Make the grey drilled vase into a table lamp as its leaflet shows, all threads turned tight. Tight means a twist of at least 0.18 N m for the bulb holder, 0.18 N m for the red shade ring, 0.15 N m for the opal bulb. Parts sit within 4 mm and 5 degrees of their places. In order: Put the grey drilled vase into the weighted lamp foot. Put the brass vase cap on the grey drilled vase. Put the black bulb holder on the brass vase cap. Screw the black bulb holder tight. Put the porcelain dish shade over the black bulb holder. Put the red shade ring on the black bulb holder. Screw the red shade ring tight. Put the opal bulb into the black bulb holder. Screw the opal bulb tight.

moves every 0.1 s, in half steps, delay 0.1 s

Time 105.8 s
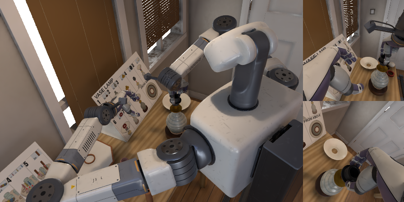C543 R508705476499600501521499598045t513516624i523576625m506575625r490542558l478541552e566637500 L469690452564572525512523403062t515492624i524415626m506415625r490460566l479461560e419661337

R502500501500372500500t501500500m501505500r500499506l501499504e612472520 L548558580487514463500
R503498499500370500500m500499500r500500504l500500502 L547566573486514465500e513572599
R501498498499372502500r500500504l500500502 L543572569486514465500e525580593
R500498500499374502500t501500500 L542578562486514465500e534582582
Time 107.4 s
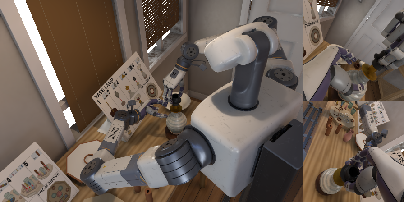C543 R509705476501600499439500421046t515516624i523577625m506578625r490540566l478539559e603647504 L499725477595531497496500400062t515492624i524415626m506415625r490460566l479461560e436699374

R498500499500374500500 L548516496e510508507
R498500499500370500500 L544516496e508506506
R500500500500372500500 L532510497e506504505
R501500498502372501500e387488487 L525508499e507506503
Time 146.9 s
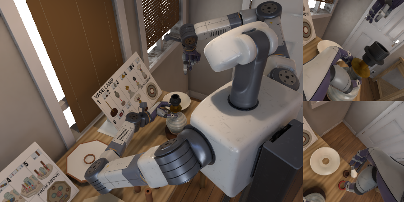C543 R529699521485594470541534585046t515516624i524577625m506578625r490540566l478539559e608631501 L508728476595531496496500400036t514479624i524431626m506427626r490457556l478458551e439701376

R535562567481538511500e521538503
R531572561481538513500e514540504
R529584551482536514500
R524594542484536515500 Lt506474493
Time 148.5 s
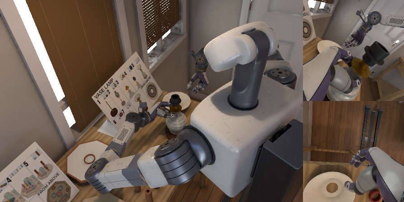C543 R536749540441575469566566536046t515516624i524577625m506578625r490540566l478539559e608658503 L508728476595531496496500400036t515479624i524431626m506427626r490457556l478458551e439701376

R496504498t500512500i499489500m500489500
R494510495498500499500
R487520490t500504500i500496500m500496500
R480526486t501507498i500497499m500497499r500500499l501500499
R475530484t500502500i500497500m500497500r500499500l501500500
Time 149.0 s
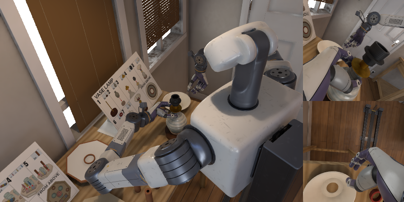C543 R534751539441575469566567535029t515525624i524569625m506569625r490540566l478539559e606659503 L508728476595531496496500400036t515479624i524431626m506427626r490457556l478458551e439701376

R474530485499500502500t501508498i499496500m500495499r500500499l501500499
R477530487t502517495i499492498m500491497r500500497l500501498
R479530488t500502500i500499500m500499500r500501500l500500501
R483522490t500507498i500496499m500496499r500500499l500500499
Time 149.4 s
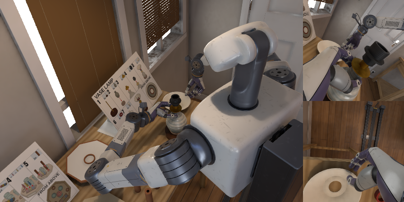C543 R530757536441574468565567535008t516538621i523562624m506561623r490540564l479539558e602663503 L508728476595531496496500400036t515480624i524431626m506427626r490457556l478458551e439701376

R488516492t499494502i501503501m500503501r500500502l500500501
Rt499492502i501503501m500503501l500500501
Rt499490503m500504502
hold
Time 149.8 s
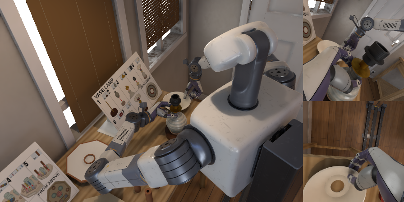C543 R528760535441574468565567535018t515532623i524564625m506564624r490540566l479539559e600664503 L508728476595531496496500400036t515479624i524431626m506427626r490457556l478458551e439701376

Rt500498501
hold
Rt500507500i500496500m500495500
hold
Rt500506500i500496500m500495500
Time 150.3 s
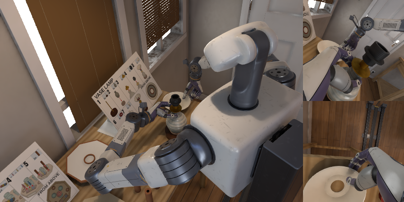C543 R528760535441574468565567535014t515533625i524562625m506562625r490540566l479539560e600664503 L508728476595531496496500400036t515479624i524431626m506427626r490457556l478458551e439701376

Rt500506500i500496500m500495500
Rt500505500i500496500m500495500
Rt500506500i500495500m500495500
Rt500506500i500495500m500495500
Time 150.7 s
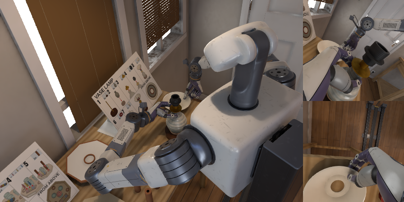C543 R528760535441574468565567535004t515538625i524558625m506556625r490540566l479539560e600664503 L508728476595531496496500400036t515479624i524431626m506427626r490457556l478458551e439701376

Rt500501499i500495500m500495500
R500498500t500500499i499495500m500496500
R502494501497500501500t501507498i499499500m500498499
R500484500496500505500t501516495i499497498m500496497r500500498l500500498
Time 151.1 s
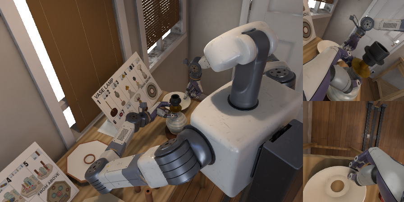C543 R528760535441574468565567535000t515538625i524553626m506553626r490540566l479539560e600664503 L508728476595531496496500400036t515480624i524431626m506427626r490457556l478458551e439701376

R502472501495500511500t502522492i498494497m499493495r500500497l501500497
R502456501493498514500t502521492i498492496m499490494e529480498
R502438501493496514500t502519492i498491496r500500497l501501497
R499420497494492513500r500500497
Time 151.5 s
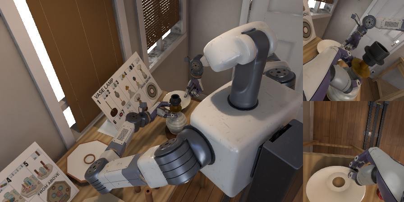C543 R528753535436569465561573533000t515541625i524554625m506554625r490540563l479539557e605661503 L508728476595531496496500400036t515480624i524431626m506427626r490457556l478458551e439701376

R498406495496490509500l500500498
R497394492496488505500i498492497r500500497l500500498
R496386494496486503500
R495380491497484501500r500501497l500501498e518450500
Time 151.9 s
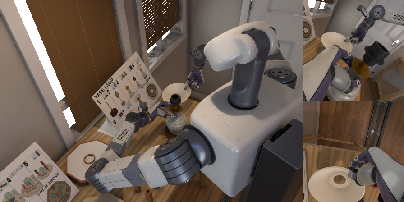C543 R527733533436565459555576535000t515541625i524554625m506553625r490540559l479540554e611654503 L508728476595531496496500400036t515480624i524431626m506427626r490457556l478458551e439701376

R497380492499482502500e512450499
R494380489500482500500
R495384487499482502500r500501498l500501499
R494394480499484502500
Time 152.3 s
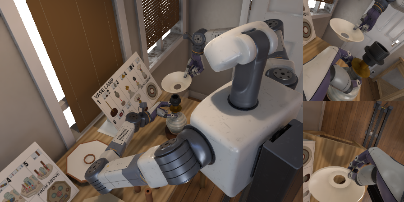C543 R527710531441565452550576541000t515541625i524554625m506553625r490541557l478541552e614645502 L508728476595531496496500400036t515479624i524431626m506427626r490457556l478458551e439701376

R492404474499484502500
R490412464498484499500t501520493r499501499l500501499
R487420456498482499500e497466496
R487434448498482499500
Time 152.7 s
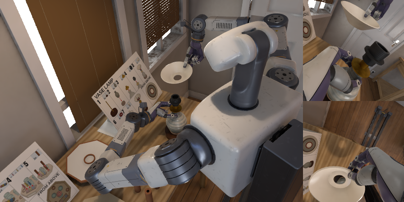C543 R525693525446564446546576545000t515541625i524554625m506553625r490542556l478542551e614639501 L508728476595531496496500400036t515480624i524431626m506427626r490457556l478458551e439701376

R485444442500484500500
R483454432499484502500
R480464424499484502500
R479478417499484502500
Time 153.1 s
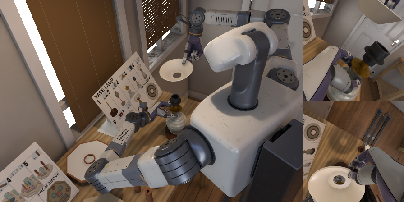C543 R523684512452565441540576550000t515541625i524554625m506554625r490543556l478542551e614636501 L508728476595531496496500400036t515479624i524431626m506427626r490457556l478458551e439701376

R479488413498484499500
R480502415498486499500
R482514425498488499500e490494502
R486524440499490502500
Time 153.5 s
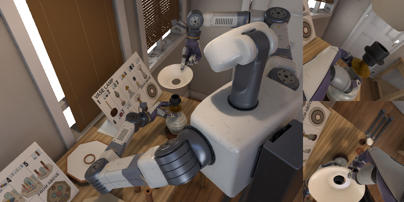C543 R519683498457565437537576553000t515541625i524554625m506554625r490543556l478542551e613635501 L508728476595531496496500400036t515479624i524431626m506427626r490457556l478458551e439701376

R491526458
R496524476
R498520490
Rt500519492r500501500
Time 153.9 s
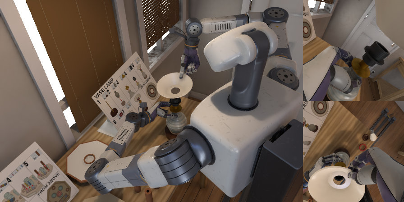C543 R518688491459564435534577554000t515541625i524554625m506554625r490543556l478542551e612635501 L508728476595531496496500400036t515480624i524431626m506427626r490457556l478458551e439701376

R501506503
hold
hold
R500498500
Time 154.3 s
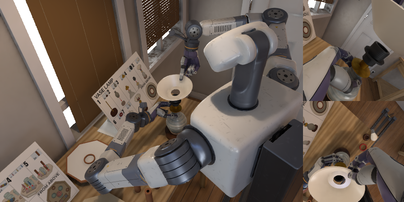C543 R518689491459564435534577554000t515541625i524554625m506554625r490543556l478542551e612636501 L508728476595531496496500400036t515480624i524431626m506427626r490457556l478458551e439701376

hold
hold
hold
R501498498
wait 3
R499502497502498501500
R497504492504498500500
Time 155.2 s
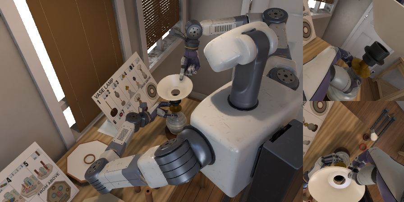C543 R518689490460565435534576555000t515541625i524554625m506554625r490543556l478542551e612636501 L508728476595531496496500400036t515480624i524431626m506427626r490457556l478458551e439701376

R495508487507498499500
R494510484507500499500
R494512489507500499500
R498512495
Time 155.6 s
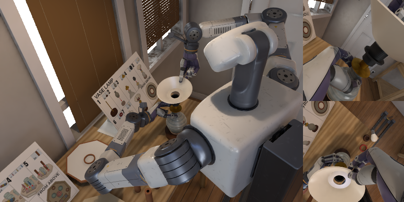C543 R517691488460568438534574558000t515541625i524554625m506554625r490543556l478542551e611635502 L508728476595531496496500400036t515479624i524431626m506427626r490457556l478458551e439701376

R500512500
R501512503
R503508504
R504506506
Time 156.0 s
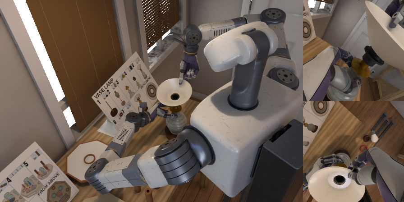C543 R517693488460568439534573559000t515541625i524554625m506554625r490543556l478542551e610636502 L508728476595531496496500400036t515480624i524431626m506427626r490457556l478458551e439701376

R504506506497500501500
R504510506494500504500
R505514504493500506500
R505516504490500506500
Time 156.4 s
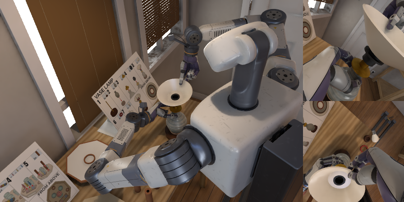C543 R517695489459566437533575557000t515541625i524554625m506554625r490543556l478542551e612638502 L508728476595531496496500400036t515480624i524431626m506427626r490457556l478458551e439701376

R503516504490500506500
R503516504489502506500
R503518504490500506500
R503518504489500508500
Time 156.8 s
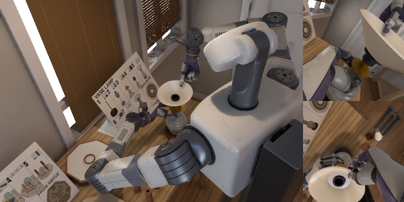C543 R518698490457560433531580552000t515541625i524554625m506554625r490543556l478542551e614641501 L508728476595531496496500400036t515479624i524431626m506427626r490457556l478458551e439701376

R503520504488500507500
R503518504488500507500
R501516503490500506500
R501512503493500506500
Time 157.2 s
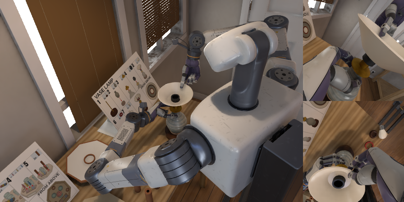C543 R518701490454553428526585546000t515541625i524554625m506554625r490543556l478542551e616644501 L508728476595531496496500400036t515480624i524431626m506427626r490457556l478458551e439701376

hold
hold
hold
Rt500514495i499494498m500493497
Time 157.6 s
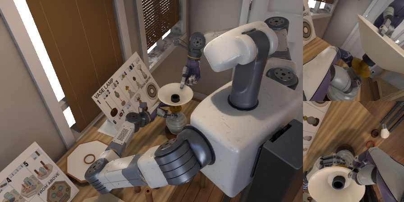C543 R518702490454552428526586545000t515541625i524554625m506554625r490543556l478542551e616645501 L508728476595531496496500400036t515479624i524431626m506427626r490457556l478458551e439701376

R502498501t500505498i500498499m500498499
Rt500499500i500501500m500501500
R503498504t500497500i500503500m500503500
R504496506t500496500i500505500m500505500
R508492511t500482499i500516500m500517500r500498504l501498503
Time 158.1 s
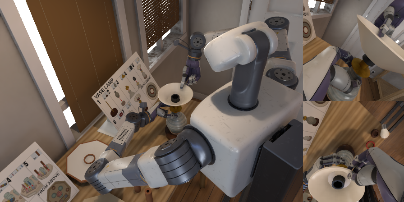C543 R519702491454551428525586545005t515537625i524557625m506557625r490543556l478542551e617645501 L508728476595531496496500400036t515479624i524431626m506427626r490457556l478458551e439701376

R514486518501498498500t500472499i500522501m500526500r500499503l501497505
R520482523t500470499i499527501m500528500r500498507l500499503e513486495
R528478524506492496500i500519500r500500504l501498503
R538476522509486495500t500491500r500500504l501498503 Lt505475493i499512497m499514495
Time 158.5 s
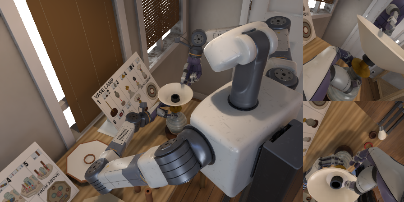C543 R522699495455553428526585546065t515507624i524586626m506587626r490541562l478540555e619643500 L508728476595531496496500400036t515480624i524431626m506427626r490457556l478458551e439701376

R544476514514476493500r500500502
R547482509517470492500r500500502l500500502
R545490499519466491500r500500502
R542498495522464491500
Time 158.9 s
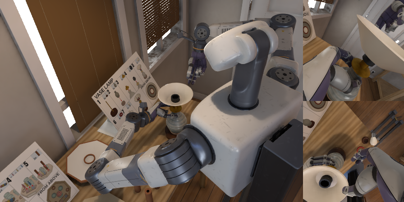C543 R530695497468561427521579557070t515504625i524589626m506589625r490541564l479538558e622641499 L508728476595531496496500400036t515480624i524431626m506427625r490457556l478458551e439701376

R538506494524462491500r500499501l500501501
R534512494523462493500r500499501
R529520494524462496500
R526526492524462496500
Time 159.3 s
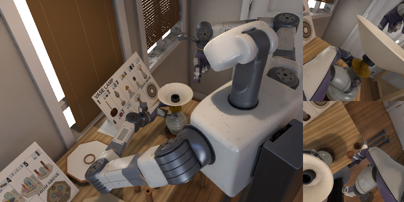C543 R538698496491574433507568573070t515504625i524589626m506589625r490540566l478539559e624641498 L508728476595531496496500400036t515480624i524431626m506427625r490457556l478458551e439701376

R521532492525462499500
R517538492524462500500
R511546494525464503500e506506496
R507552494525464503500
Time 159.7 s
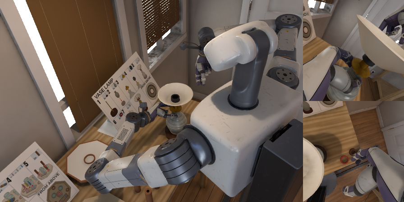C543 R543705495506584445488555583070t515504625i524589626m506589625r490540566l478539559e626642497 L508728476595531496496500400036t515480624i524431626m506427625r490457556l478458551e439701376

R505558494524464505500
R503560493523462507500
R503562493523462508500
R503562495524462509500
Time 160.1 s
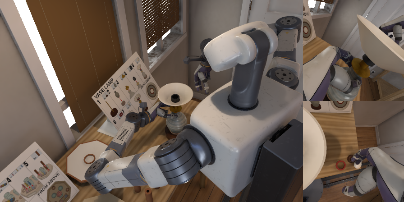C543 R543715495514590459468543585070t515504625i524589626m506589625r490540566l478539559e628645497 L508728476595531496496500400036t515480624i524431626m506427625r490457556l478458551e439701376

R505564494524464511500
R505564494521464512500
R505564494520464514500
R507562494519462516500
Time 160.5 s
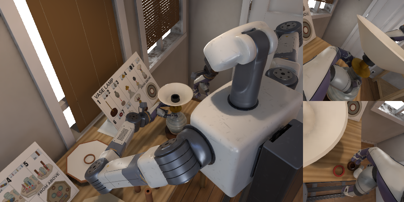C543 R544727494515596476446528579070t515504625i524589626m506589625r490540566l478539559e631650495 L508728476595531496496500400036t515480624i524431626m506427625r490457556l478458551e439701376

R506564496519462516500e527522486
R506564496518464517500e522520486
R506566496517466519500
R508564497514468518500
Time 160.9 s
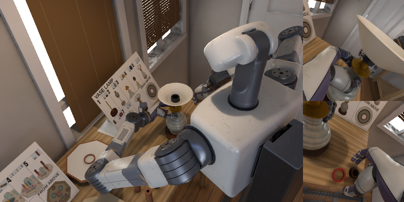C543 R545739494509599491426512566070t515504625i524589626m506589625r490540566l478539559e635655493 L508728476595531496496500400036t515480624i524431626m506427625r490457556l478458551e439701376

R508560497511474514500
R505554498508480511500
R503540499506490507500
R501528498
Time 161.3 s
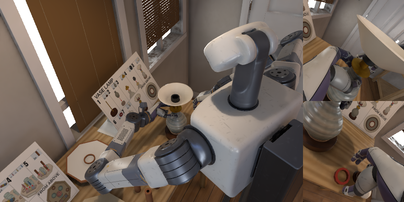C543 R546751494501600499415501553070t515504625i524589626m506589625r490540566l478539559e637659491 L508728476595531496496500400036t515480624i524431626m506427625r490457556l478458551e439701376

R500514500501498503500
hold
R500500500500500500500
hold
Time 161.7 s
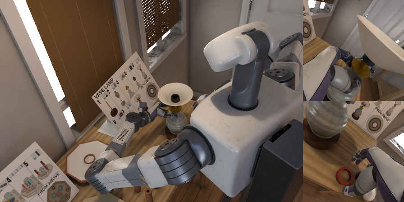C543 R546753494500600500415500552070t515504625i524589626m506589625r490540566l478539559e637660491 L508728476595531496496500400036t515480624i524431626m506427625r490457556l478458551e439701376

hold
hold
R501506503
R501512503
R500526504
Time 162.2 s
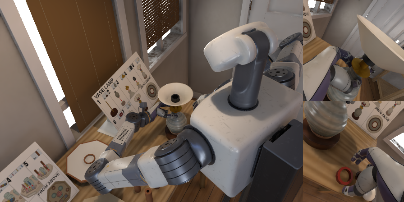C543 R546754494500600500415500552070t515504625i524589626m506589625r490540566l478539559e636661492 L508728476595531496496500400036t515480624i524431626m506427625r490457556l478458551e439701376

R498534504500502500500
R499540502
R499536502
R500528500
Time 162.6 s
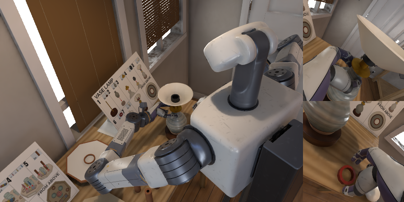C543 R546760494500600500415500553070t515504625i524589626m506589625r490540566l478539559e634664492 L508728476595531496496500400036t515480624i524431626m506427625r490457556l478458551e439701376

R500520500
hold
hold
hold
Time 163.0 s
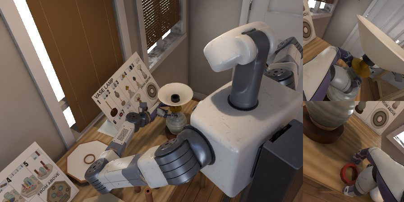C543 R546763494500600500415500553070t515504625i524589626m506589625r490540566l478539559e633666493 L508728476595531496496500400036t515480624i524431626m506427625r490457556l478458551e439701376

Rt500504500i500496500m500495500
hold
Ri500496500m500495500
Rt500504500i500496500m500495500
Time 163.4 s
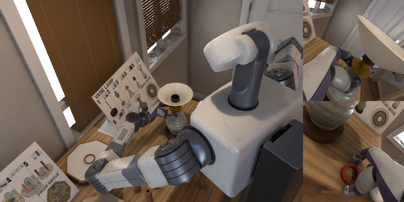C543 R546763494500600500415500553062t515507625i524585626m506584625r490540566l478539559e633666493 L508728476595531496496500400036t515480624i524431626m506427625r490457556l478458551e439701376

Ri500496500m500495500
Rt500504500i500496500m500495500
Rt500504500i500495500m500495500
Rt500504500i500495500m500495500
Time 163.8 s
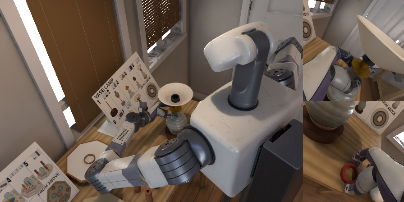C543 R546763495500600500415500553052t515511625i524579626m506578626r490540566l478539559e633666493 L508728476595531496496500400036t515480624i524431626m506427625r490457556l478458551e439701376

Rt500499500i500495500m500499500
Ri500498500
Rt500508499i499497499m500496499r500500499
Rt501518498i499493499m500492498r500500497l501500497
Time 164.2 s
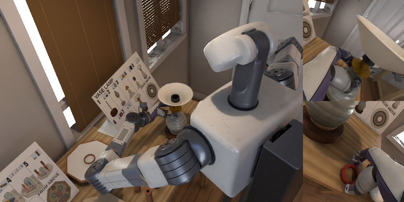C543 R546763495500600500415500553052t515510625i524577626m506577625r490540566l478539559e633666493 L508728476595531496496500400036t515480624i524431626m506427625r490457556l478458551e439701376

Rt502524496i499490498m500489497
R500496500r500500497
R500490500t501523496i499488498m500488497r500500497l501501498e498488504
R500476500500498500500l501501498
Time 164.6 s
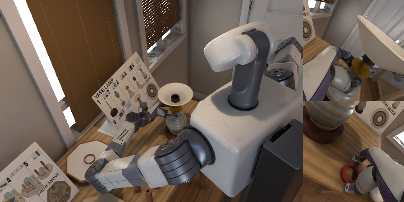C543 R546762495500600500415500553048t515513624i524577625m506576625r490540562l479540555e633665493 L508728476595531496496500400036t515480624i524431626m506427625r490457556l478458551e439701376

R502462501r500500497l500501498
R504444502500492500500
R507428503500486500500r500501497l500500498
R511412505500476500500
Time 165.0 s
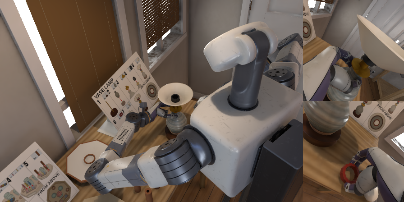C543 R547751495500600500412500548048t515513624i524577625m507576625r490541559l479540553e637659491 L508728476595531496496500400036t515480624i524431626m506427625r490457556l478458551e439701376

R514402507500470500500r500501498l500501498
R517392510500464500500
R519386511500462500500r500501498e561472449
R517382510498458499500e556488451
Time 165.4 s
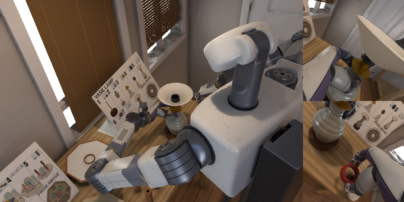C543 R550730497500600501404500527048t515513624i524577625m507576625r490542557l478541552e647651484 L508728476595531496496500400036t515480624i524431626m506427625r490457556l478458551e439701376

R518382509498456499500
R514384507498454499500t502523496m499488497r499501499l500500499
R511390505500456500500
R504400502498456499500
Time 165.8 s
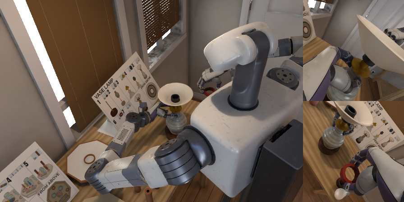C543 R552709498500600501400500499048t515513624i524577625m506576625r490542556l478541551e654650478 L508728476595531496496500400036t515480624i524431626m506427625r490457556l478458551e439701376

R496408498498456499500
R484418492498456499500
R475428488498456499500
R462440482500458500500
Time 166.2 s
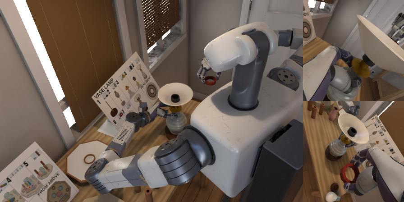C543 R550696497500600500403500474048t515513624i524577625m506576625r490542556l478541551e650647481 L508728476595531496496500400036t515480624i524431626m506427625r490457556l478458551e439701376

R453450478500458500500
R443460471500458500500e430462549
R433470468498458499500
R425480462498458499500 Lt506475494
